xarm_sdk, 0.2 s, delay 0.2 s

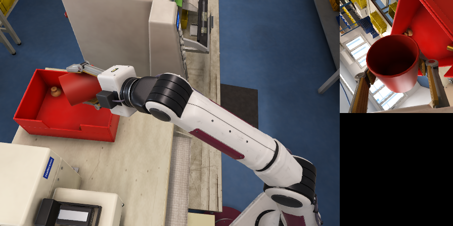R 685 326 687, 82 33 -46, -52 11 -85, 76. Camera 276 408 1194, 35 -35 -87, -64 -77 5
arm.set_servo_cartesian([684.7, 325.6, 687.2, -118.5, 15.0, -76.1])
arm.set_gripper_position(452)

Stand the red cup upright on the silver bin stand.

arm.set_servo_cartesian([623.0, 268.0, 702.1, -122.9, -26.7, -54.2])
arm.set_gripper_position(396)
